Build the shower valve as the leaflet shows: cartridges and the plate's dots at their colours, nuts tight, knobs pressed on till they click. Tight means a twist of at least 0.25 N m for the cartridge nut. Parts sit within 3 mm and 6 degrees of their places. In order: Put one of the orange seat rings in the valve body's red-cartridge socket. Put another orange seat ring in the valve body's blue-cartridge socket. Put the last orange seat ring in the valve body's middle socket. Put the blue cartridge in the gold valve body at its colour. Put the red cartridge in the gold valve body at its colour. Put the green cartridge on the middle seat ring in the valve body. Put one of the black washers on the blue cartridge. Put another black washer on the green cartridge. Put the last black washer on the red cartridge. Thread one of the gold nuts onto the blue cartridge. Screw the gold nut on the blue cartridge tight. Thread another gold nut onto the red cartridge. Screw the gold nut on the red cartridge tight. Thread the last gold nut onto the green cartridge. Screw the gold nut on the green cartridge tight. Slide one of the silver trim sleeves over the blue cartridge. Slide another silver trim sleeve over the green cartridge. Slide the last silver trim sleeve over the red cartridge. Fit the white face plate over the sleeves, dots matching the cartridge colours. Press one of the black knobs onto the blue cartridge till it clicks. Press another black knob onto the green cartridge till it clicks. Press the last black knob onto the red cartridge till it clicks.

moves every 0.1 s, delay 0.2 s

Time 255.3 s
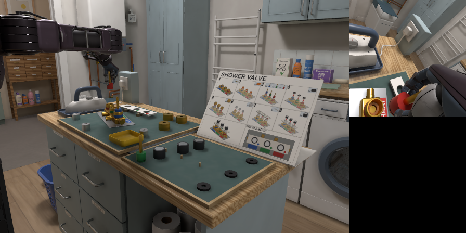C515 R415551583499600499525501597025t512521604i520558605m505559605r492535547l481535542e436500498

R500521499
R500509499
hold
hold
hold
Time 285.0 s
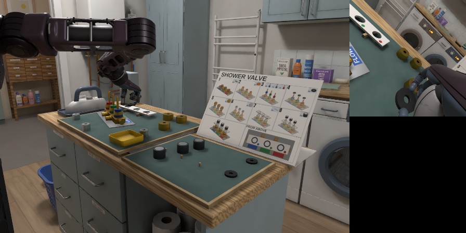C515 R452559514500600499569500572019t513518591i514561591m506538554r492535548l482535544e473498446

R469491549501484500500
R470492546501485500500
R475493540501487500500
R481495530501490500500
R488496518501493500500
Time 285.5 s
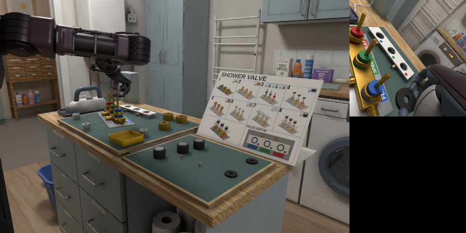C515 R438555539500600499547500588019t513518591i514561591m506538554r492535548l482535544e466506465

R494498507
hold
hold
hold
hold
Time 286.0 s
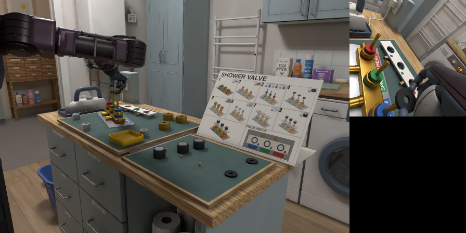C515 R434554546500600500540500592019t513518591i514561591m506538554r492535548l482535544e464507469

hold
R499499498
hold
R499500498
hold
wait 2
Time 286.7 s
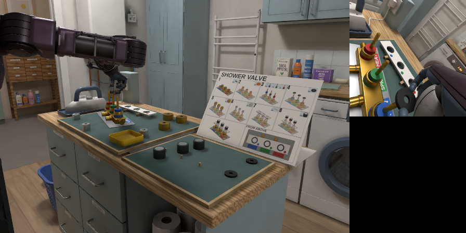C515 R434554545500600500540500592019t513518591i514561591m506538554r492535548l482535544e464507468

R500504499
R500509499499501500500
R500512499
R499512500500500500500
R499515500
R499520499
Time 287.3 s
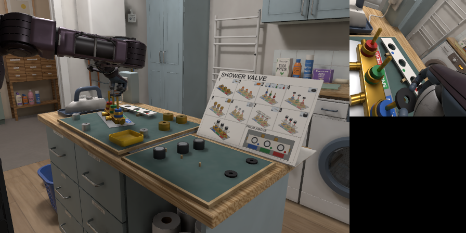C515 R434559545500600499541501591019t513518591i514561591m506538554r492535548l482535544e464508468

R499523499
R499524499
R499521499
R499518499t500503499
R499510500t500501500i500499500
